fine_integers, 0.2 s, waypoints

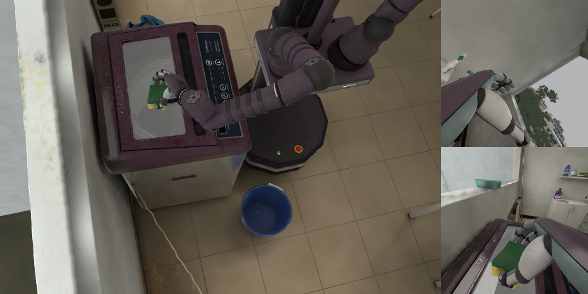R 168 -689 1127, -18 -53 -83, -98 11 14, 70, tips 16 0 140, 21 84 140, 4 85 140, -13 82 137, -28 82 121. L 489 77 1555, 0 -99 10, -100 0 -1, 114, tips 15 24 137, 21 -109 141, 4 -109 141, -13 -110 136, -28 -111 118. Camera 830 -706 2386, -32 14 -94, 23 97 7
16810,-68940,112701,17642,-18974,3816,6968,1579,-21,13978,2084,8376,14018,405,8518,14005,-1317,8220,13662,-2774,8171,12076,48880,7684,155478,11288,-11390,12634,11420,1505,2439,13741,2105,-10926,14062,398,-10931,14050,-1255,-10998,13595,-2803,-11108,11814

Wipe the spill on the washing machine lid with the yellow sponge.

14191,-64181,107361,15851,-20446,2916,5417,1496,336,13966,2077,8182,14047,410,8331,13969,-1280,7993,13621,-2777,8234,12078,48881,7687,155482,11273,-11400,12644,11420,1504,2438,13741,2106,-10926,14062,398,-10931,14050,-1255,-10998,13595,-2803,-11108,11814
